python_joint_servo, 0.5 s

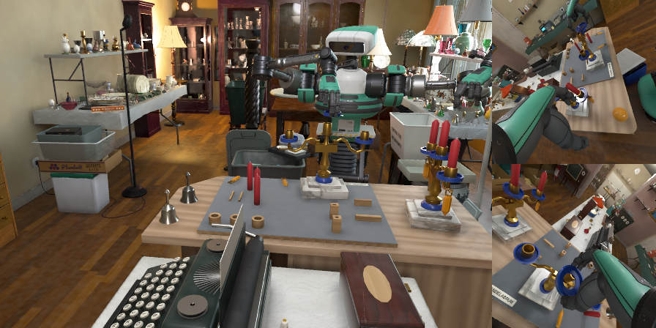R joints 114 41 -90 107 79 -80 58, 489 -70 334, -1 -2 -100, 98 18 -1, 61, tips 16 10 125, 24 85 125, 6 86 125, -10 43 56, -22 42 51. L joints 108 80 -77 85 117 -95 -44, 422 414 372, -2 3 -100, -53 85 4, 76, tips 15 -1 124, 24 -92 125, 6 -93 125, -10 -40 66, -21 -39 59. Torso joints 345. Base. Camera 1972 -55 609, -92 -22 -32, -23 97 0
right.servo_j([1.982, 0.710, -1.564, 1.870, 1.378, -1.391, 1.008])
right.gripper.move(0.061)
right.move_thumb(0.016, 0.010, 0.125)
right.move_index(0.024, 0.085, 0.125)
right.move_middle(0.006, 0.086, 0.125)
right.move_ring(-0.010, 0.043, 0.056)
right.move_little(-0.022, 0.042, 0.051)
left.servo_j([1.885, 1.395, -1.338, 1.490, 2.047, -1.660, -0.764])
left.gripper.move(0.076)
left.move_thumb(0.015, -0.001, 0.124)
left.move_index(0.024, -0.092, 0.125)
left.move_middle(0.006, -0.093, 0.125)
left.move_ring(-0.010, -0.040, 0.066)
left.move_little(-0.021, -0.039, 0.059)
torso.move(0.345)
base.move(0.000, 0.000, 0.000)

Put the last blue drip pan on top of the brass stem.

right.servo_j([1.933, 0.685, -1.587, 1.729, 1.345, -1.317, 0.904])
right.gripper.move(0.046)
right.move_thumb(0.017, 0.026, 0.123)
right.move_index(0.022, 0.071, 0.124)
right.move_middle(0.006, 0.084, 0.125)
right.move_ring(-0.010, 0.043, 0.055)
left.servo_j([1.885, 1.395, -1.338, 1.490, 2.048, -1.660, -0.764])
left.move_thumb(0.015, -0.002, 0.124)
